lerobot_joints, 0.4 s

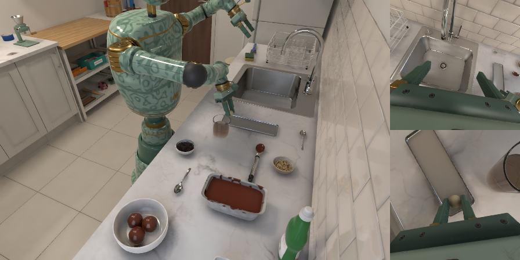R joints 95 6 -110 101 -146 97 88, 450 0 53, 39 -11 -91, -28 -96 0, 28. L joints 65 91 -31 136 -133 97 21, 417 381 330, 71 6 -70, 8 -100 0, 110. Torso joints 383. Base. Camera 687 -973 716, -31 72 -62, 91 40 0
{"right_j1.pos": 94.6, "right_j2.pos": 6.4, "right_j3.pos": -109.8, "right_j4.pos": 100.9, "right_j5.pos": -146.1, "right_j6.pos": 96.6, "right_j7.pos": 87.8, "right_grip.pos": 25, "left_j1.pos": 65.5, "left_j2.pos": 90.5, "left_j3.pos": -31.1, "left_j4.pos": 135.9, "left_j5.pos": -133.3, "left_j6.pos": 97.3, "left_j7.pos": 20.9, "left_grip.pos": 100, "t1.pos": 382.8, "forward.pos": 0.0, "left.pos": 0.0, "turn_left.pos": 0.0}

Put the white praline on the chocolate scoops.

{"right_j1.pos": 103.4, "right_j2.pos": 15.5, "right_j3.pos": -106.5, "right_j4.pos": 114.9, "right_j5.pos": -141.9, "right_j6.pos": 101.9, "right_j7.pos": 86.7, "right_grip.pos": 24, "left_j1.pos": 65.5, "left_j2.pos": 90.5, "left_j3.pos": -31.1, "left_j4.pos": 135.9, "left_j5.pos": -133.3, "left_j6.pos": 97.4, "left_j7.pos": 20.9, "left_grip.pos": 100, "t1.pos": 382.8, "forward.pos": 0.0, "left.pos": 0.0, "turn_left.pos": 0.0}
